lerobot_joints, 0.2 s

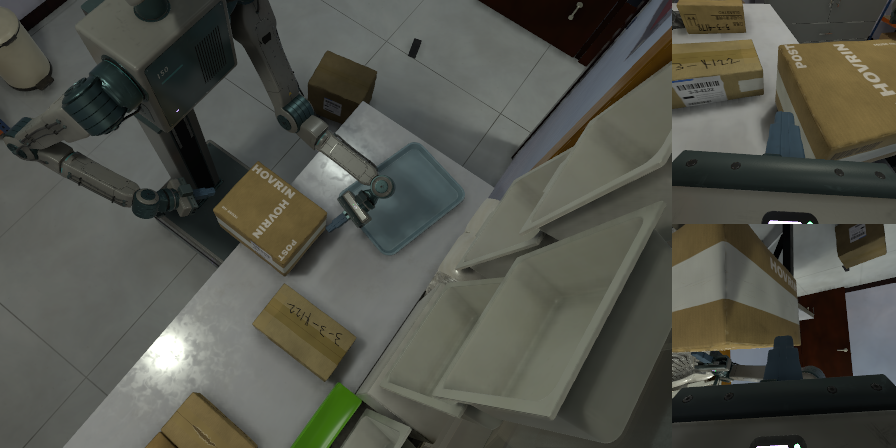R joints -48 18 129 72 -54 99, 217 -137 167, 36 79 -50, -91 41 -2, 0. L joints 31 -6 58 57 -104 81, 592 -1 166, -30 -84 -44, -94 33 1, 0. Torso joints 880. Camera 834 -462 1614, -15 31 -94, 80 59 7
{"right_j1.pos": -47.6, "right_j2.pos": 17.7, "right_j3.pos": 129.1, "right_j4.pos": 71.9, "right_j5.pos": -54.1, "right_j6.pos": 98.7, "right_grip.pos": 0, "left_j1.pos": 30.5, "left_j2.pos": -6.0, "left_j3.pos": 57.9, "left_j4.pos": 57.3, "left_j5.pos": -104.1, "left_j6.pos": 81.5, "left_grip.pos": 0, "t1.pos": 879.7}

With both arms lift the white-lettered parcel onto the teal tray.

{"right_j1.pos": -45.2, "right_j2.pos": 13.6, "right_j3.pos": 125.1, "right_j4.pos": 72.0, "right_j5.pos": -56.5, "right_j6.pos": 95.4, "right_grip.pos": 0, "left_j1.pos": 29.4, "left_j2.pos": -7.2, "left_j3.pos": 56.6, "left_j4.pos": 55.3, "left_j5.pos": -102.2, "left_j6.pos": 79.5, "left_grip.pos": 0, "t1.pos": 879.8}
